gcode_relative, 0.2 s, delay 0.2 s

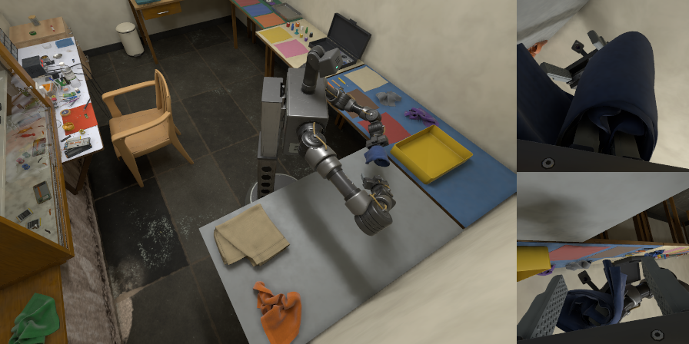R 455 -184 902, 9 86 -50, -99 11 0, 77. L 495 -81 954, -12 -99 -3, 70 -11 70, 8. Base. Camera -115 -977 2038, -3 56 -83, 100 7 1

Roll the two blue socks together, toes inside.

T1 G91 G1 X-0.4 Y-0.2 Z-0.4 A2.8 B-0.4 C0.0 S77.5
T2 G91 G1 X-0.4 Y-0.7 Z1.4 A-1.0 B-7.8 C0.0 S8.8
